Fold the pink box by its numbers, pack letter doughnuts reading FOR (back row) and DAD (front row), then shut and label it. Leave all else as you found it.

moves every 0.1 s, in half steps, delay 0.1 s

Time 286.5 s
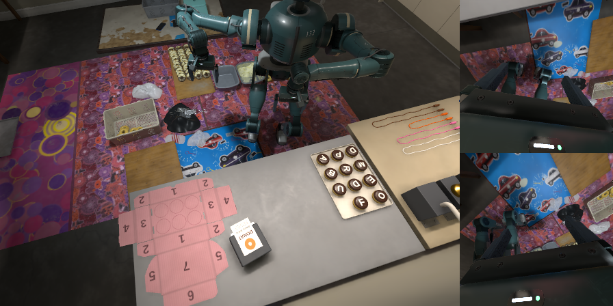C561 R463695455500600499401500510110e438656525 L560701415499600500400499510110e635646425

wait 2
L496500504503498503500
L490500513506492508500
L483498520510486513500e510498501
L478496529515482517500e511494503
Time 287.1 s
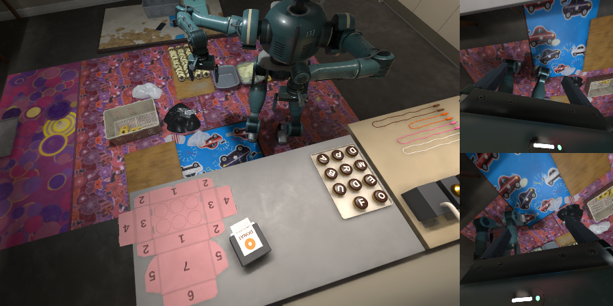C561 R463695455500600499401500510110e438656525 L558701416495600503400495506110e635647425

L473492537522476521500e514496503
L466486545526470525500e520502502
L459478549532462528500e521500504
L456470555540456530500e526500505
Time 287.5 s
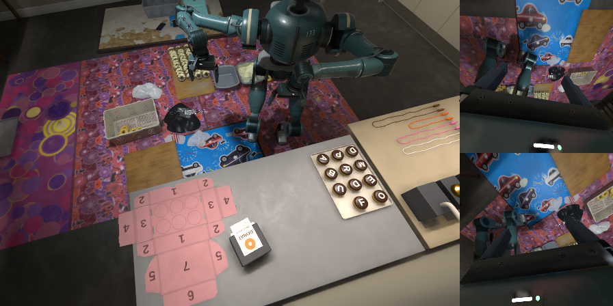C561 R463695455500600499401500510110e438656525 L552699425478596516403480485110e638646425

L453458555549452530500e528500505
L450444555556446531500e531502505
L449432548563440530500e533502506
L451420539573436528500e536502509
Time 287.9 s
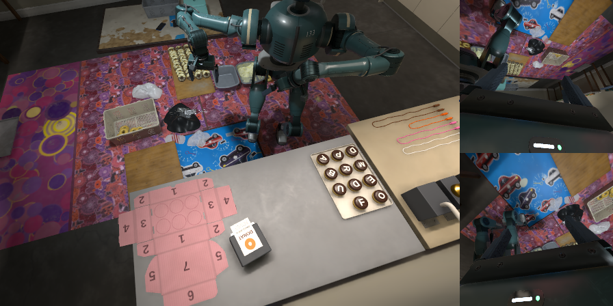C561 R463695455500600499401500510110e438656525 L542689436448578535422474442110e644646427

L455408526581434525500e537502510
L462400511590432522500e537506510
L469396492599430520500e541506512
L478400471607430519500e540506513
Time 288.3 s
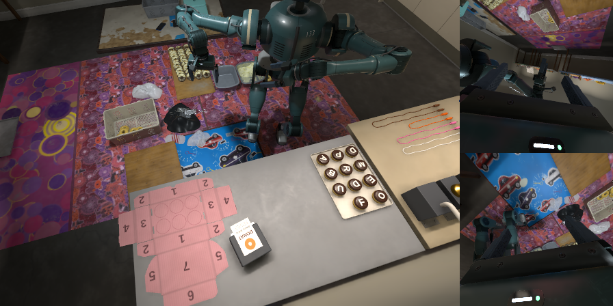C561 R463695455500600499401500510110e438656525 L533669441418542539463513408110e651646429

L490408449614430517500
L506422431618430516500
L522438413622430517500
L539460402623430518500
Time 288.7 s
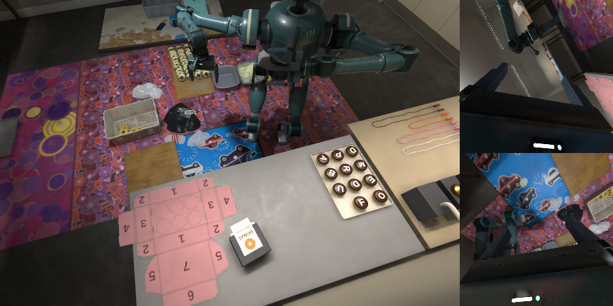C561 R463695455500600499401500510110e438656525 L532651429401508511500580440110e660647432

L554486397622432520500
L570512398619432520500
L584536406615430519500
L596556423612430519500
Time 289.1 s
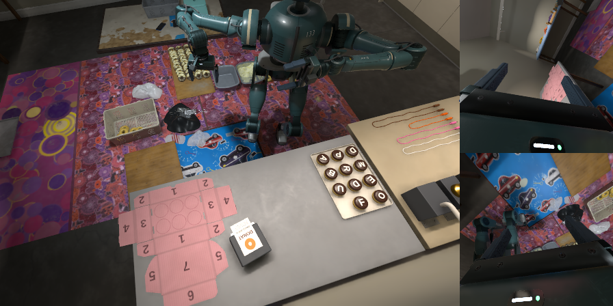C561 R463695455500600499401500510110e438656525 L545650408406505465495597526110e670648437

L603574444608430517500e539504529
L608590465601428516500e536502529
L609596488594428512500e535502528
L611596509587430511500e530504529
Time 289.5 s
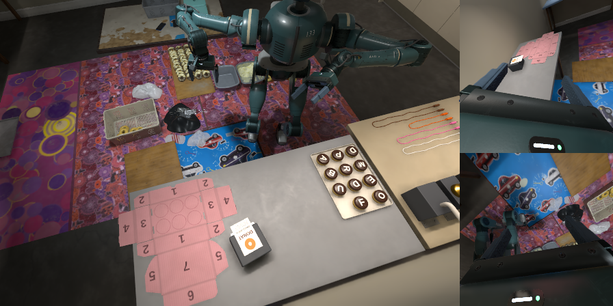C561 R463695455500600499401500510110e438656525 L567666397431534436457551574110e678649443

L610592527579432507500
L604588544571436501500
L597578554564440497500
L589568560556444496500
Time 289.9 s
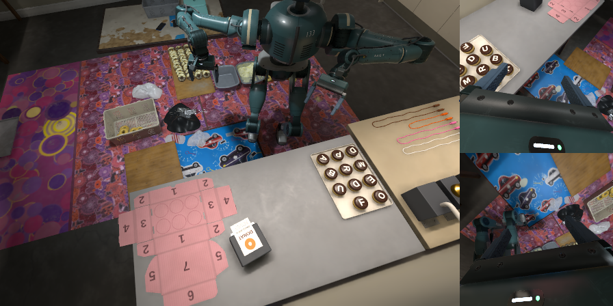C561 R463695455500600499401500510110e438656525 L589685404460568439421508561110e685651449

L581556563548450493500
L572544563542456491500
L562534559535462489500
L552526553529468489500
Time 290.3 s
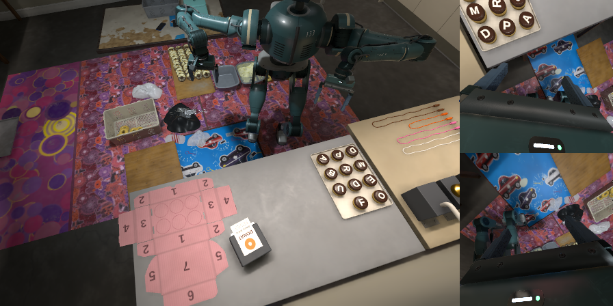C561 R463695455500600499401500510110e438656525 L606697417483588456405496530110e689653454

L542518543522474491500
L532512533517482491500
L522508524511488494500
L512504511506494497500
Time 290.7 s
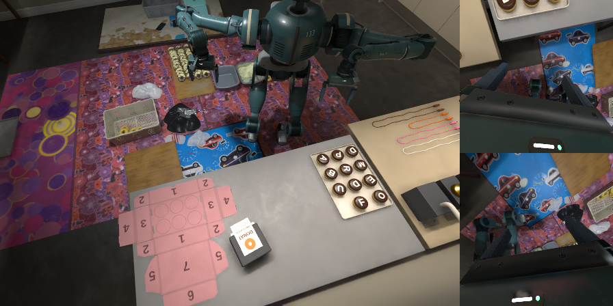C561 R463695455500600499401500510110e438656525 L614700426495595468401499512110e691653457

hold
L500500500
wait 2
R500498500
R500492500e500490500 L500492500e499492499
R500480500e500476500 L500480500e499480499
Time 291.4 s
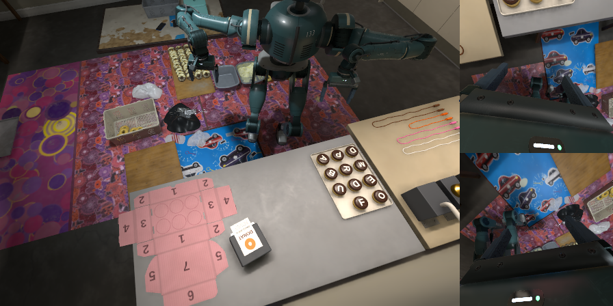C561 R463695455500600499401500510110e438657525 L615701427497595469401500511110e691653457

R500466500e501462501 L500466500e499466499
R500456500e500458500 L500456500e500458500
R500446500e500458497 L500446500e499452499
R500446500e498456496 L500444500e499450499
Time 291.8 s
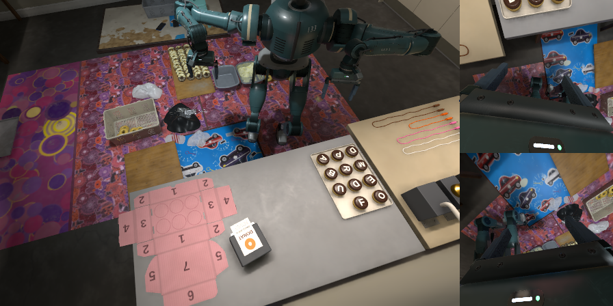C561 R463688455500600499401500510110e438650525 L615694427497595469401500511110e691647457

R500448500e500454497 L500448500e499450499
R500452500e500454500 L500452500e500452500
R500454500e500454500 L500456500e500454500
R500454500e500454500 L500454500e500454500
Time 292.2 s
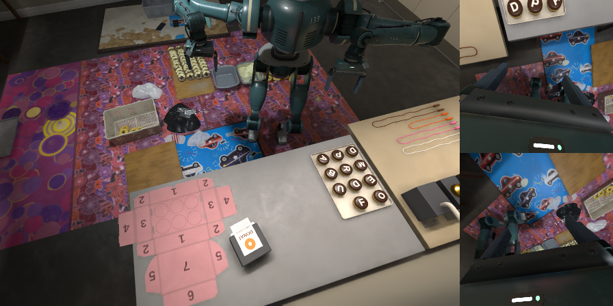C561 R463676455500600499401500510110e438640525 L615683427497595469401500511110e691636457

R500456500e500454500 L500456500e500454500
R500456500e500452500 L500456500e500454500
R500454500e500452500 L500454500e500454500
R500452500e500454500 L500452500e500452500
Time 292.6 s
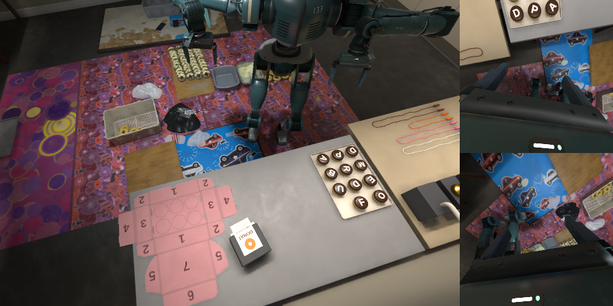C561 R463667455500600499401500510110e438631525 L615673427497595469401500511110e691626457

R500454500e500454500 L500454500e500452500
R500460500e501450501 L500460500e500456500
R500470500e502452504 L500470500e500462500
R500484500e502470504 L500484500e500478500
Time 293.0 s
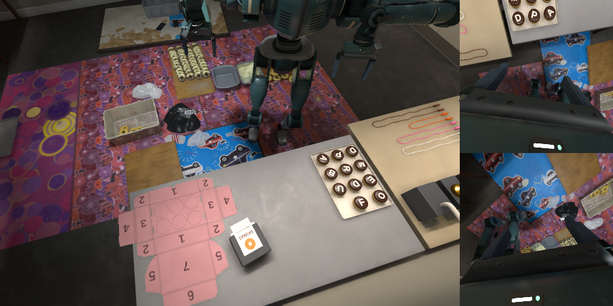C561 R463657455500600499401500510110e438620525 L615663427497595469401500511110e691616457

L500496500
hold
hold
hold
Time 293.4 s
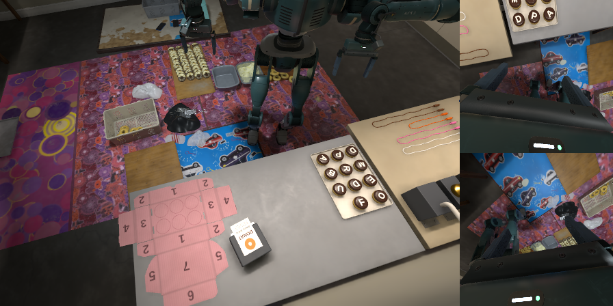C561 R463655455500600499401500510110e438617525 L615662427497595469401500511110e691614457

hold
B503499502
B510497508
B522494516
B534491524
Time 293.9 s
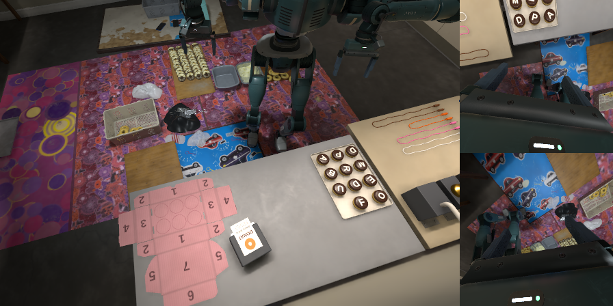C561 R463655452500600499400500509110e438617523 L616661425497595469400500509110e691614457

B545489531
B553487537
B559486542
B563485545
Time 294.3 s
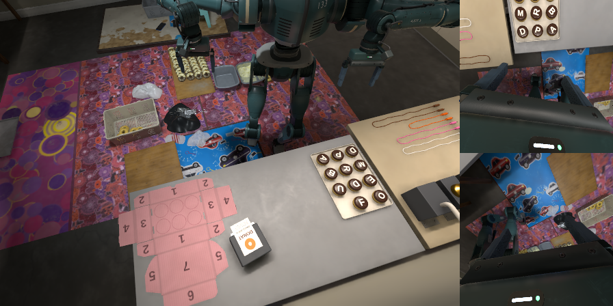C561 R463655422500600499400500499110e432617494 L618661411500595469400500500110e690614450

B565485546
B564485545
B561486544
B556487540
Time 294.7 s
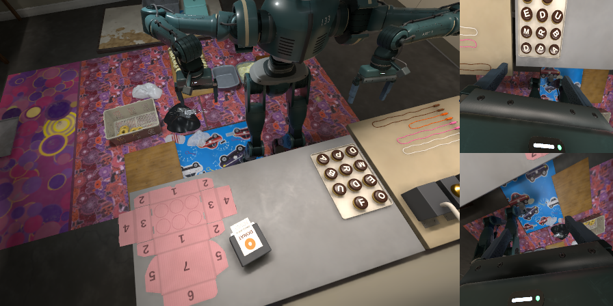C561 R468655381500600499401500486110e428617449 L623661391504595469401500486110e690614440

B548488535
B539490528
B529492521
B517495512
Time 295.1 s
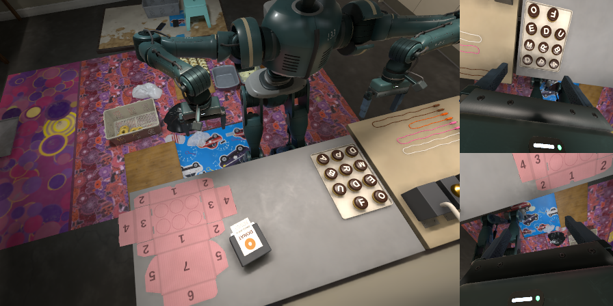C561 R476655353500600499403500476110e429617413 L629662377507595470403500477110e690614432

hold
B500499500
B499497500
B500494500
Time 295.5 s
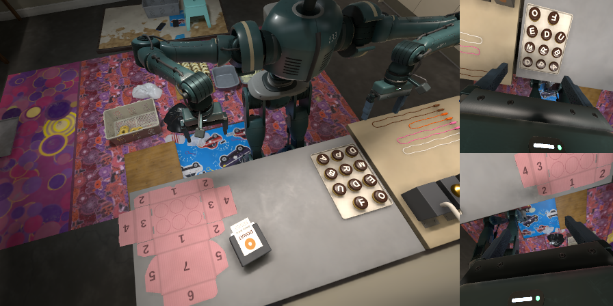C561 R477655349500600499403500475110e429617406 L630661376507595470403500476110e690614430

B500491500
B501488500
B501486500
B500484500
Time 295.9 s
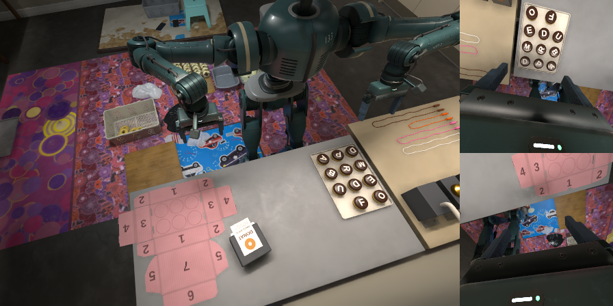C561 R473655348500600499403500475110e426617405 L626661375508595470403500476110e687614430

B500482500
B500480500
B500478500
B500476500
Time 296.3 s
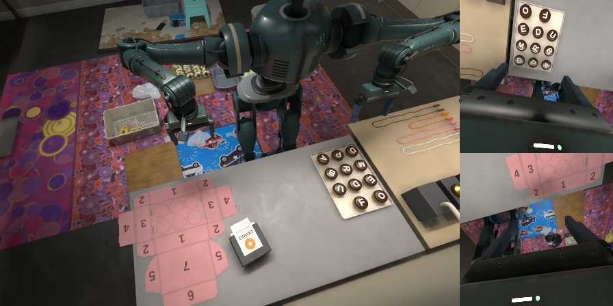C561 R465655346500600499403500475110e419617403 L618661373508595470403500476110e680614428

B500474500
B500472500
B500470500
B500469499
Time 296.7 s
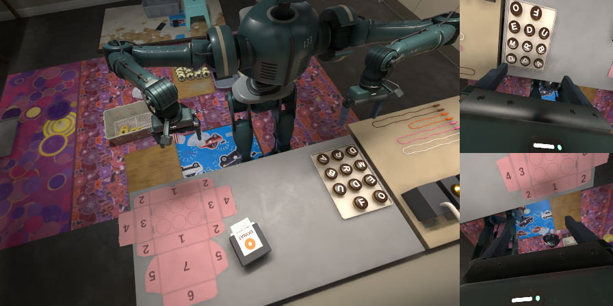C561 R454655343500600499403500475110e408617400 L607661370508595470403500476110e669614425

B500468499
B500466500
B500464500
B500463500
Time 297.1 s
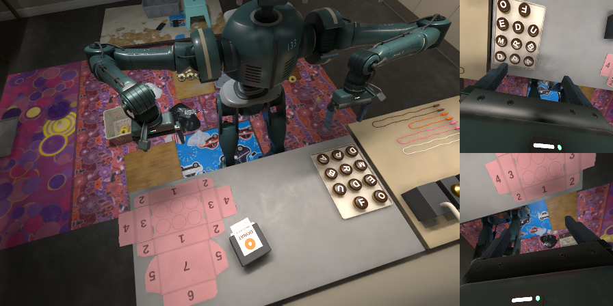C561 R440655340500600499403500475110e395617397 L593661366507595470403500476110e656614421

B500462500
B500461500
B500461499
B500460499
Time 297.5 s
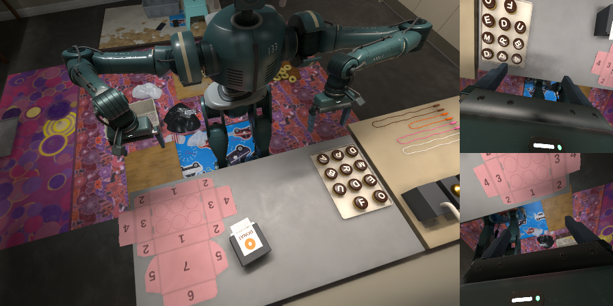C561 R425655336500600499403500475110e379617393 L577661362507595470403500476110e640614417

B500459500
B500459500
B500459500
B500459500
